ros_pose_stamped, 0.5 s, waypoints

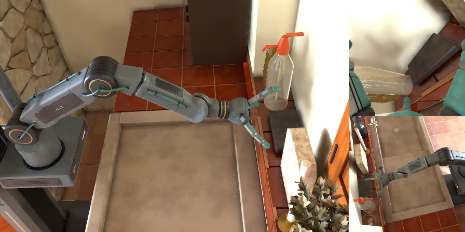R 918 2 1136, 97 6 -24, -24 -1 -97, 142, tips 0 -109 127, 96 55 129, -96 55 129. Camera 719 -828 2044, -10 68 -73, 99 3 -11
pose: {position: {x: 0.9178, y: 0.0021, z: 1.1358}, orientation: {x: -0.575, y: 0.539, z: -0.420, w: 0.449}}
gripper: {position: 0.1421}
thumb: {thumb_x: 0.0000, thumb_y: -0.1089, thumb_z: 0.1271}
index: {index_x: 0.0956, index_y: 0.0550, index_z: 0.1287}
middle: {middle_x: -0.0956, middle_y: 0.0550, middle_z: 0.1287}

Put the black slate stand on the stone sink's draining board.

pose: {position: {x: 0.9828, y: 0.0042, z: 1.1258}, orientation: {x: -0.575, y: 0.539, z: -0.420, w: 0.449}}
thumb: {thumb_x: 0.0000, thumb_y: -0.1091, thumb_z: 0.1268}
index: {index_x: 0.0957, index_y: 0.0550, index_z: 0.1286}
middle: {middle_x: -0.0957, middle_y: 0.0550, middle_z: 0.1286}
